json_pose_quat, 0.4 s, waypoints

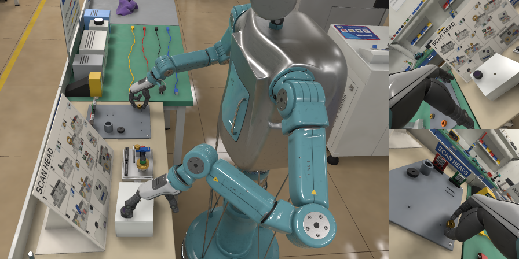R 411 -366 824, 0 0 -100, 97 -23 0, 12, tips 15 27 124, 16 66 126, 6 44 74. L 414 317 987, 1 0 -100, -100 6 -1, 96, tips 15 12 123, 21 -106 124, 4 -107 125. Base. Camera 478 917 1775, -19 -74 -64, -98 17 9
{"right": {"position": [0.411, -0.366, 0.824], "rotation": [0.002, -0.784, -0.621, 0.001], "gripper": 0.012, "thumb": [0.015, 0.027, 0.124], "index": [0.016, 0.066, 0.126], "middle": [0.006, 0.044, 0.074]}, "left": {"position": [0.414, 0.317, 0.987], "rotation": [0.003, -0.686, 0.728, -0.001], "gripper": 0.096, "thumb": [0.015, 0.012, 0.123], "index": [0.021, -0.106, 0.124], "middle": [0.004, -0.107, 0.125]}, "base": [0.000, 0.000, 0.000]}

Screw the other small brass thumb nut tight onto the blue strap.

{"right": {"gripper": 0.000, "thumb": [0.015, 0.033, 0.124], "index": [0.016, 0.057, 0.126]}}
